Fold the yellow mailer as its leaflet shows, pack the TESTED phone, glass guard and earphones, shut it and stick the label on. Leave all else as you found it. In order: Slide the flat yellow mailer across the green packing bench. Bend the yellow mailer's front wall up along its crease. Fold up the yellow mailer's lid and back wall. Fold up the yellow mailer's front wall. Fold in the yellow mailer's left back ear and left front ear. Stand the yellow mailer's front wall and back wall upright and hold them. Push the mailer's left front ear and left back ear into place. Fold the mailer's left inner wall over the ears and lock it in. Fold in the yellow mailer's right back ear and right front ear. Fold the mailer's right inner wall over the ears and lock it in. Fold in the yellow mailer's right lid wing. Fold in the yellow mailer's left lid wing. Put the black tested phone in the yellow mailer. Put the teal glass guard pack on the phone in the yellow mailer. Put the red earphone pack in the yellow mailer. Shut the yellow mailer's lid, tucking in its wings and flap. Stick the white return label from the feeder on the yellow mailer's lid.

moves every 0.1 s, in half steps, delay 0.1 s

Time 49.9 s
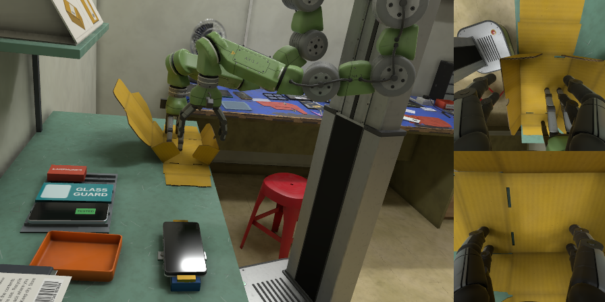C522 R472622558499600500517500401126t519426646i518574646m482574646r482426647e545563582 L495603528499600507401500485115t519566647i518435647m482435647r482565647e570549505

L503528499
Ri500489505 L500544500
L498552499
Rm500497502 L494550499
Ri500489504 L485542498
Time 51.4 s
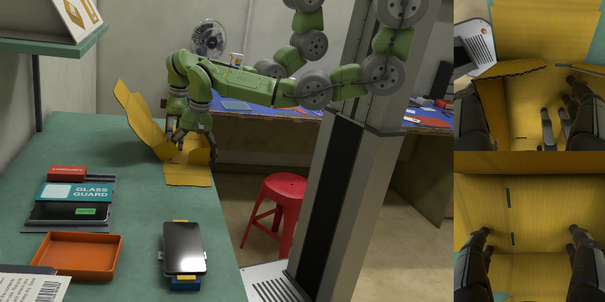C522 R472622558499600500516500401126t518426647i518574647m482574646r482426646e545563582 L489622527496600506401497485120t519568647i518432646m482432647r482568647e566555506

R507486519488506497500t500494495i500499498m500507496r500493496e514506511 Le491498499
R510454537472516492500t501486490i500508494m500515491r500485491e518496520 Lt499500500
R503444563465530492500t501479485i500522487m500519487r500479485 L503516499i500501501
R502458588468540492500t501481486i500527485m500520487r500479486
R501476597470544488500t500489491r500487491
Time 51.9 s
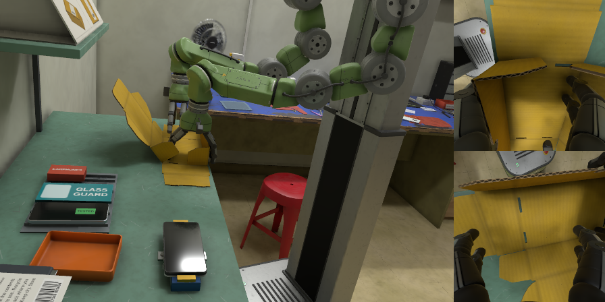C522 R473613570502597477496477403126t518406633i518587638m482591635r482408634e548562586 L489622527495600505401496485121t518569646i518432647m482432647r482568647e566554506

R498480591472544485500 Lt500498501i500501501
R497484573472542480500r500497498
R496490556474540477500
R494496543475540473500
R495498535474538470500 Lt499497501i500501500
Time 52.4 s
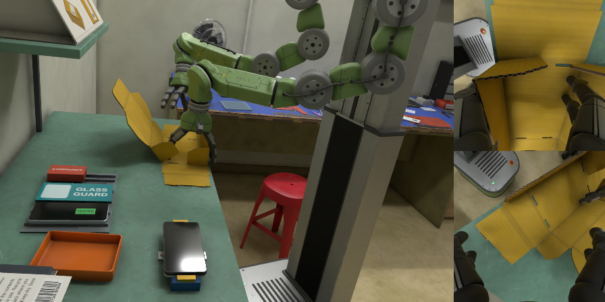C522 R473609588505587451454459421126t518402629i518598632m482598631r482403632e542556593 L489622527495600506401496485121t519569646i518432647m482432647r482568647e566554506

R495500527475536468500
R495500523475534468500 Lt499497502
R496504518474534465500
R496508514474532463500
R496510507474530463500
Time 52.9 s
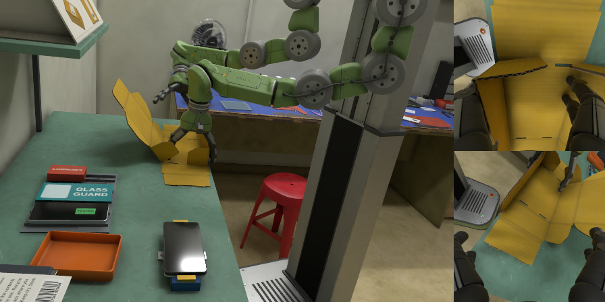C522 R472609593511569429420463452126t518402629i518598632m482598631r482402632e531549603 L489622527495600505401496484120t519569647i518432647m482432647r482568647e566554506

R496512502475528461500 Lt499497501
R497516498476524459500e458502533 Li500500499e488496500
R496518495477522458500
R495520492477522458500 Lt499497501
R497520486476522459500 Li500499500
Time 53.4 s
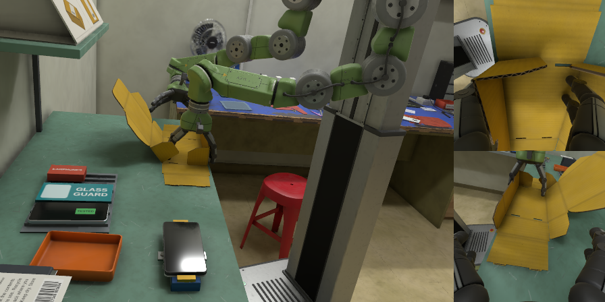C522 R471613593515545412403490479126t518402629i518598632m482598631r482402632e519548613 L489622527495600505401496484120t519568647i518433646m482432647r482568647e566554506

R503522464481514474500 L506518499
R510520442485504491500 L506520499
R514520428489500498500 L506522499i500500501
R512516427491500499500 Li500501501
R511512429 L507524500
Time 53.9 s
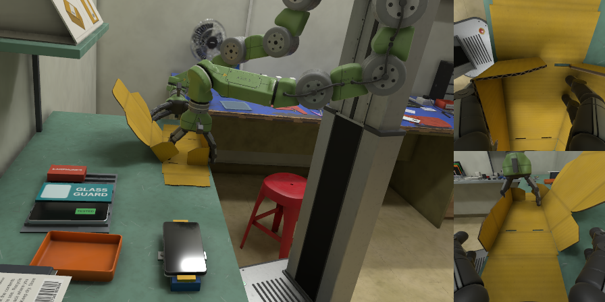C522 R473617580515531406401500485126t518402629i518598632m482598631r482402632e517550611 L489622527494600505401495484121t519568647i518431646m482432647r482568647e566554506

R510508434 Li500502501
R512504442 L506522499
R514502447i500501499 Lt499497501i500502501
R514504450498500499500r500498499
R515504453
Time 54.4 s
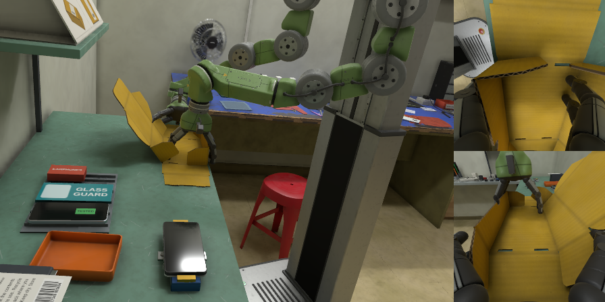C522 R475617566513530405401499486126t518402629i518599631m482598631r482402632e524553602 L489622528494600504401495484120t519568647i518432647m482432647r482568647e567554506

R512506465
Lt497496501i500501500
Rm500502499 Lt497494502
Lt497493502
Rt500503503m500501500r500499499 Lt497492502
R509508489t500508508m500499500 Lt497491503
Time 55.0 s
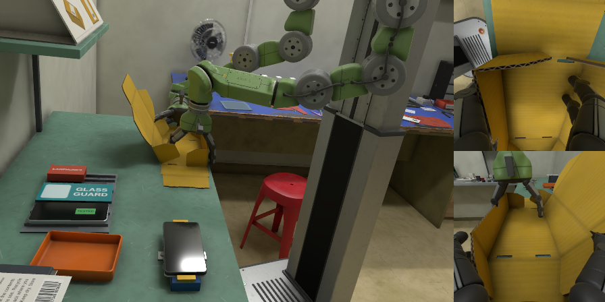C522 R476617562511529405401498488126t518402629i518599631m482600630r482400630e527554599 L488623527494600505401495484123t519572645i518433647m482432647r482568647e567554506

R510508492t500511510m500500499e499506497 Lt497490503
R511508493t500511509m500501499e502510497
R511510493t500501500i500497502m500499501r500502502e501512498 Lt498489503i500499499e486498501
R510510495500496496500t500500499i500491506m500493505r500508506e501508498 Lr500499500
R512510496m500490507e501510498 Lt498488503e486494501
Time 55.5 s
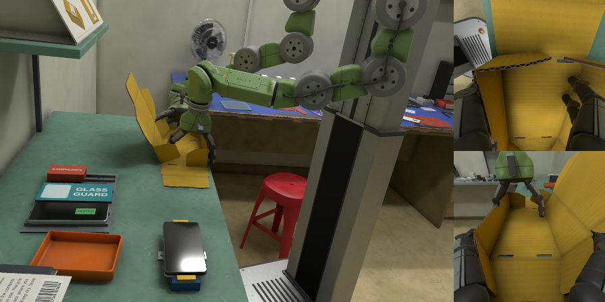C522 R477617562511530405401497487126t518412638i518599631m482599631r482400630e529556599 L488623527494600505401495484123t518571645i518433647m482432647r482568647e566555506

R511510493m500492505 Lt498488503
R511508490t500502501i500493505m500497502 Lt498487503
R510508487m500499501 Lt498487504r500501500
R511508486
R509508485500496493500 Lt499486504i500500501
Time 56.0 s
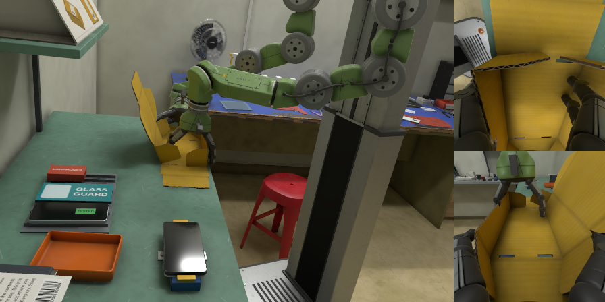C522 R477617562511530405401496487126t518413638i518598631m482592636r482407636e531557598 L488623527494600505402495484122t518570646i518432646m482432647r482568647e566554506

R511508483 L511520502
R507506485
R505502489 Lt499485503i500501500
R504500490i500498501
Rt500504503i500495503m500496502r500505503 L512514500t498484503
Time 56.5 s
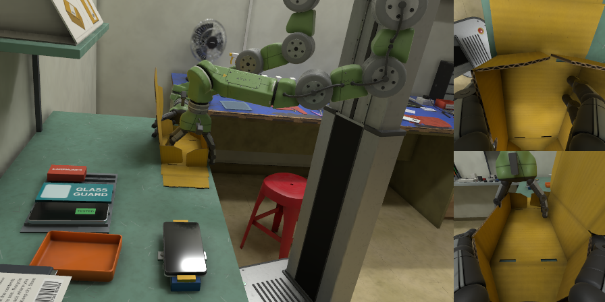C522 R478618560513529405401499486126t518413638i518593635m482591637r482407636e531557597 L488623527494600505401494484123t518570646i518431647m482432647r482568646e567554506

R503502495e505506496 L511480493i500501500m500500499
Rt500505503m500495502r500505502e505508496 L513440487505504489500
R503500495t500507504i500493504m500493503r500507503 L513408487t500496501
Rr500506502 L518400490505502496500t501509498m500499500
L531406479510502499500t502512498m500500501
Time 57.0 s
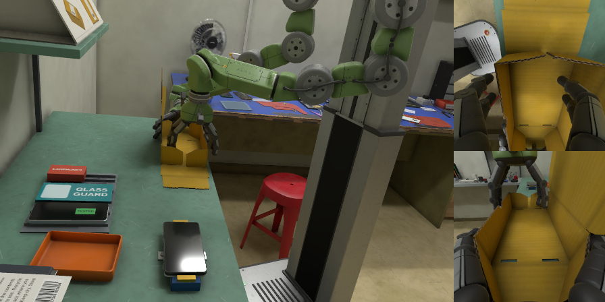C522 R478618559514529405401500486126t518419641i518588638m482584639r482415639e532558597 L490609525498600507401499486107t517556649i518433646m482432646r482568647e568548504

Rt500503502i500496502m500497502r500503501 L536418468514500499500t501510498i500499500
Rm500497501 L526450476t501505499
Rm500496502
Rt500502501m500496502r500502501 L504498498
hold
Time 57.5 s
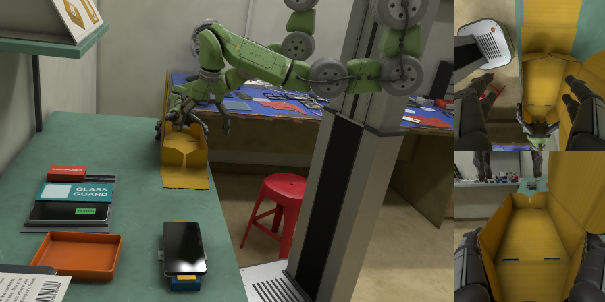C522 R479618558514529405401500486126t518422643i518585639m482580642r482418641e532558597 L495596521498599514401500485120t518567647i518431646m482432647r482568647e572545501

Rt500502501i500497501
Rt500502501m500497501r500502501
Ri500498501 L506498499
Rt500502501m500496502 L508498498
Rt500505502i500496503m500494503r500504502
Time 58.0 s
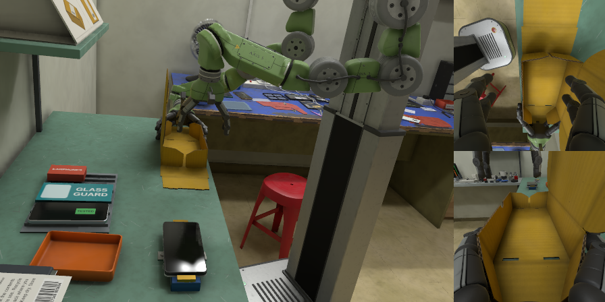C522 R478618559514529405401500486126t518423644i518583640m482578642r482421642e532558597 L496596521498599514401500485120t518567647i518431646m482432647r482568647e573545501

Rt500505503i500495504r500504503
Rt500507504i500492505m500491505r500507504
Rt500507503m500491504
hold
R506500499t500508503i500492503m500488504r500505502 L513498501t500496500i500504500m500502500r500496500
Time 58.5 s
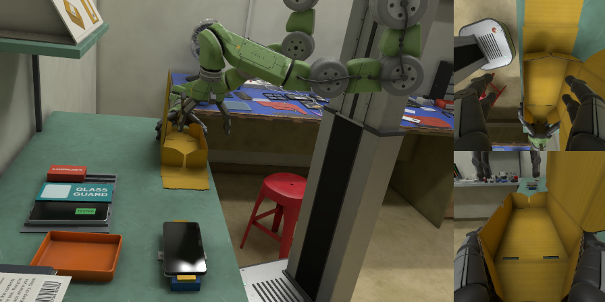C522 R478618559513529405401499486126t518424645i518581642m482577644r482426645e532558597 L496596521498599514401500485120t518567647i518431646m482432647r482568647e573545501

R518500502t500508503i500491504m500487505r500507503 L551498508t500491500i500509500m500508500r500491500
R532500506t500509503i500490504m500485505r500510503 L578498515500496500500t500488500i500512500m500511500r500488500e569520495
R541500506t500510504i500490505m500484506r500511504 L554494515500474500500i500512500m500511500r500488500e546518498
R542500505t500510504i500489505m500481506r500513504 L512492507500450500500t500494500i500512500m500510500r500488500e513510501
R537500504i500488505m500480506r500515504 L488492504501440498500t500496500i500512500m500511500r500488500e493506503
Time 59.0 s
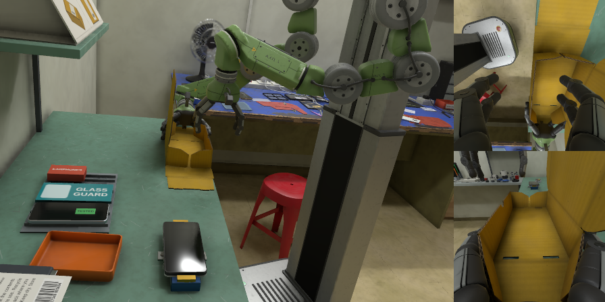C522 R485618560513529405401499486126t518426646i518580642m482577644r482428646e538558596 L507595523496599513404499473095t518555647i518444646m482443647r482555647e584548501

R530500505501498498500 L481492505501440498500t500496500i500512500m500511500r500488500e492506505
R518500504 L482490506500440500500t500494500i500512500m500511500r500488500e495498504
R509500501500498500500e500500500 L485488505500438500500t500493500i500512500m500511500r500488500e495490504
Re500506500 L488490504500438500500t500491500i500512500m500511500r500488500e492498505
L488490504500440500500t500491500i500505500m500512500r500495500e490502505
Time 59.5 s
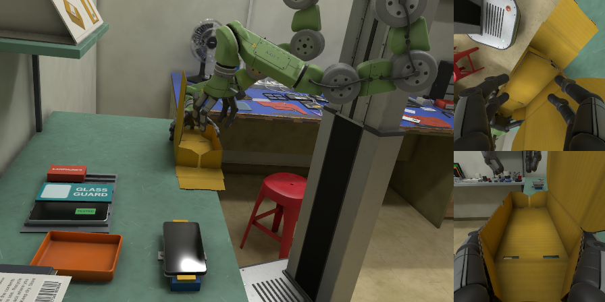C522 R489618561514529405401499485126t518426646i518580643m482576644r482428646e541558595 L502592525490599509434500425069t518547647i518462647m482459647r482538647e581547502

L486488503500440500500t500491500i500505500m500505500r500495500
R503500499 L485488505500438500500t500490500i500504500m500506500r500497500
L485490505499438502500t500499500m500503499r500496500
Rm500479506 L485490505501440503500t500495499i500510498m500511498r500490498e485496509
L485490505502440501500t500496500i500501500m500501500r500499500e480496509
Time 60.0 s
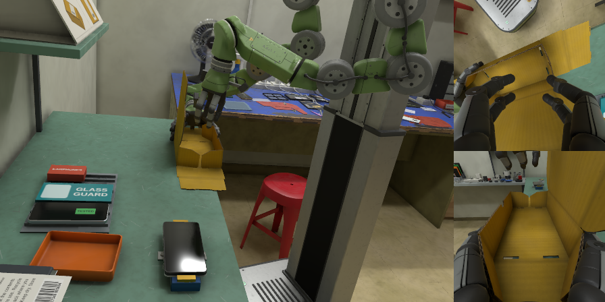C522 R490618561514529405401499485126t518425646i518580643m482576644r482428646e541558595 L498590526487599503479500402051t518535647i518469647m482468647r482532647e579545504

L479490504500444500500t500495499i500504499m500504499r500496499e475492510
L463494499500466500500t500491498i500508498m500508498r500492498
L445498494t500498500i500497500m500497500r500503500
L435498491i500495501
L433498491r500507502
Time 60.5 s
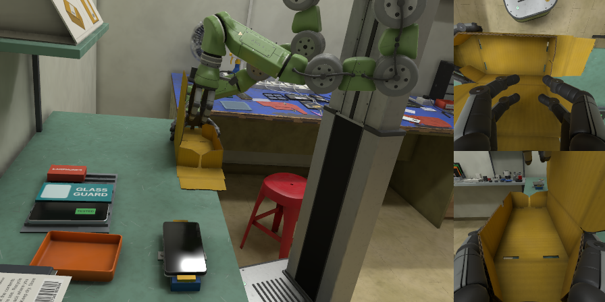C522 R490618561514529405401499485126t518425646i518580643m482576644r482428646e541558595 L489589526487599498516500401035t518528645i518477645m482477645r482523645e569543507

L434498492m500496501
L440496494m500497501
L464496494m500497501
L498498496m500497501
L551500494
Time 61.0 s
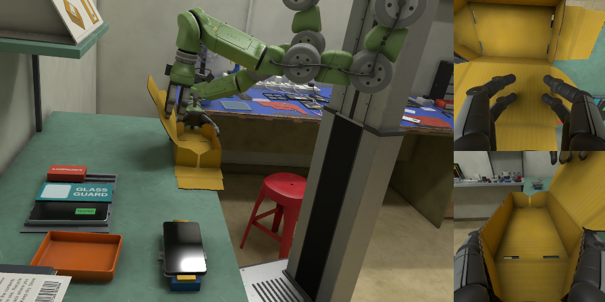C522 R489618561513529405401500486126t519426646i518580642m482576644r482429646e541558595 L473588524487599498516500401045t518530647i518470646m482470646r482530647e555539508

L590502487
L608506477503500499500
L601510466507500500500
L579524441517500499500m500501499
L557540420524502499500
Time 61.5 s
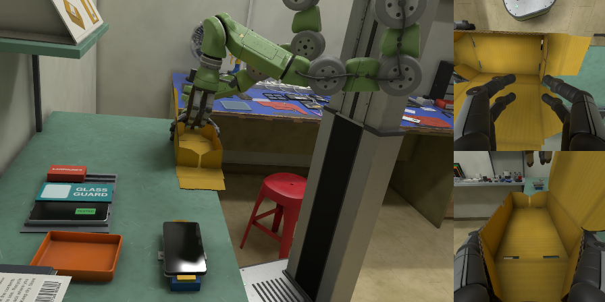C522 R490618561514529405401499485126t518426646i518580642m482576644r482429646e541558595 L495590518485599502516504401045t518530647i518470646m482468647r482530647e579546501

L544548410529502499500
L535556413530502497500
L511570429530504493500
L491578450527504491500
L488548474516502493500
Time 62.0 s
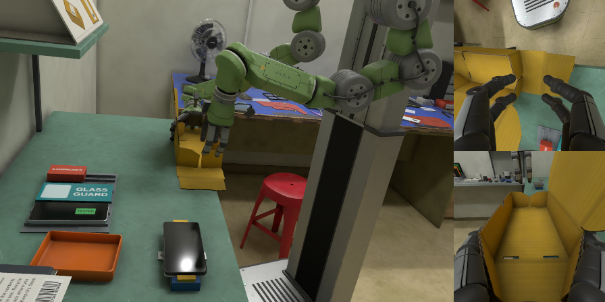C522 R490618561514529405401499485126t518426646i518580642m482576644r482429646e541558595 L502603499488596527514528405045t518530647i518470646m482469646r482530647e585551494

L498516492
hold
hold
hold
hold
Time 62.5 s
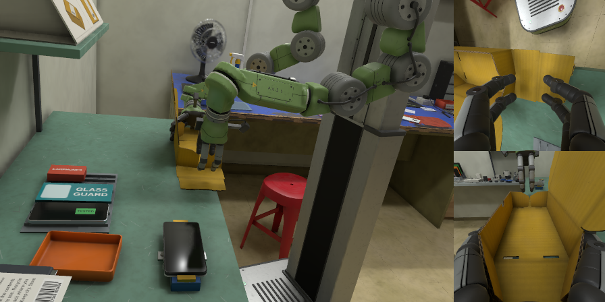C522 R490618561514529405401499485126t518426646i518580642m482576644r482429646e541558595 L501610496491594533514534407045t518530647i518470646m482469646r482530647e582552492

L499500502
L499500502
hold
hold
Rt500513504i500484506m500473507r500521505 L499510502503500499500
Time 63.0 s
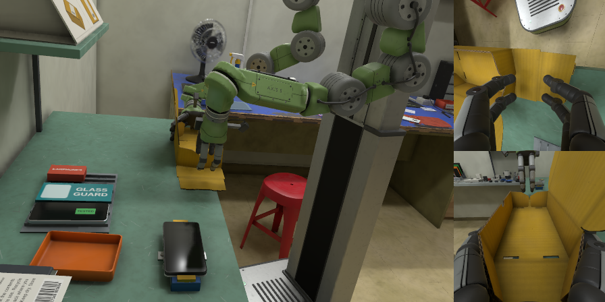C522 R490618561514529405401499485126t518426646i518580642m482576644r482428646e541558595 L500610497491594533514534407045t518530647i518470646m482469646r482530647e581552492

Rt500527506i500465509m500452507r500543505 L498520503
R500500500501498498500t500540505i500447507m500434502r500562500 L500524504504500498500
Rt500539505i500448507m500432501r500564499 L500522504504500498500
R500500500t500537504i500449506m500431500r500564498 L499524502504500498500
R500500500m500432501r500565498 L498522503
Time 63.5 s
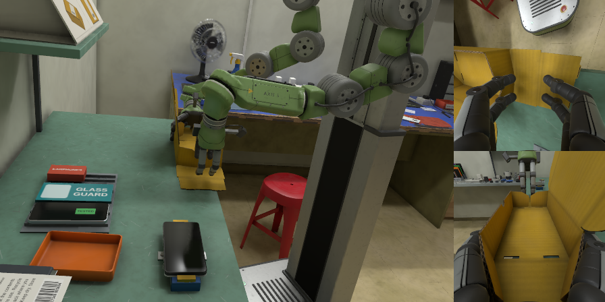C522 R489618561515529405401499484126t518431647i518575643m482575644r482430647e540558596 L500615498493593536515537408045t518530647i518470646m482469646r482530647e579554492

Ri500451507 L498514515501500498500
L498506527
Ri500452507r500566498 L497502531
L497500531
Ri500453507m500431501r500567497 L499502525i500495501m500496501
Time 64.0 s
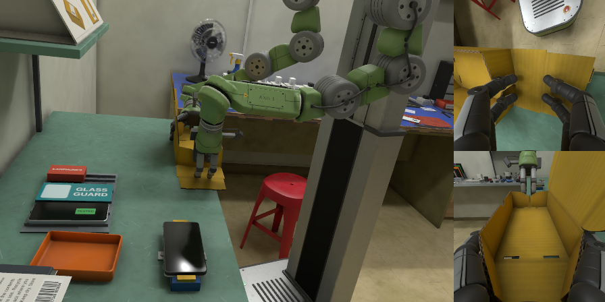C522 R489618562515529405401499484126t518431646i518575643m482575644r482430647e539558596 L499618501494593537515537408040t518530647i518474646m482473646r482530647e578554493

L505502510499500502500i500491502m500492502
Rt500542504i500438504m500438503r500557500 L528494477489498510500i500487502m500489502
L557484446480496518500i500486502m500488502e585516510
L582476436475494522500i500493501m500495501e617516520
L595474441474494524500i500501500m500501500e630508529
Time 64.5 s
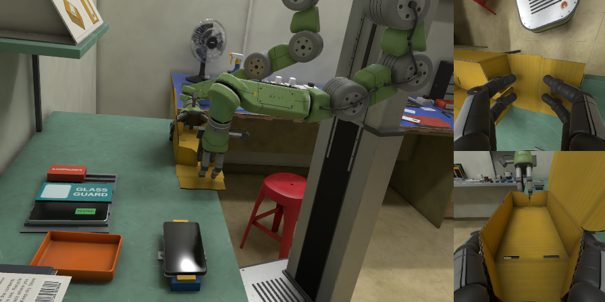C522 R489618561515529405401499484126t518431646i518575643m482575644r482430647e540558596 L506615496485595529514531406047t518530647i518467647m482467647r482530647e594557495

Re501498498 L599480446471494524500e637504537
L593490449472496523500
R503502499503498499500 L559496466482498515500
L523498486
hold
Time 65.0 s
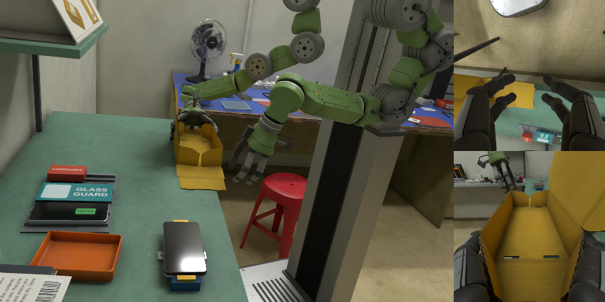C522 R489618561515528405401499484126t518431647i518575643m482575644r482430647e539558596 L526612484467594509513514402046t518530647i518469647m482469647r482530647e619557503

hold
hold
hold
L509518520496498510500
Re494492501 L515536540491496518500
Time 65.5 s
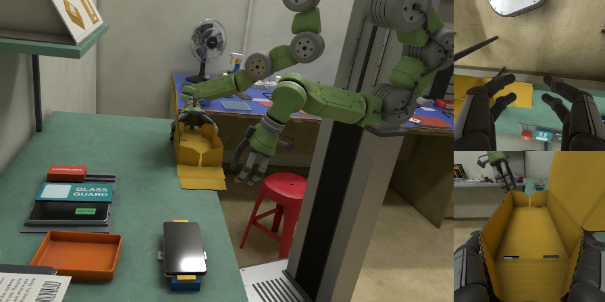C522 R489618561515529405401499484126t518431646i518574643m482575644r482430647e539558596 L526612484467594509513514402045t518530647i518469647m482469647r482530647e619557503

L518544547488498523500
L516544543490498524500
L508550533494498522500
L499554525496500521500
L484556514498500518500
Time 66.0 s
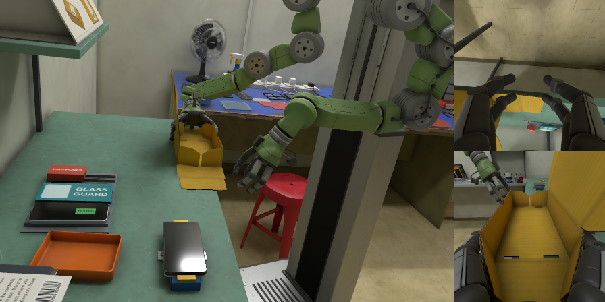C522 R489618561515528405401499484126t518431647i518574643m482575644r482430647e539557596 L528624495449586500514508401045t518530647i518469647m482469647r482530647e636559499

L472552504500500512500
L460544496499500506500
L455526493
L468492494
L489462495502500501500
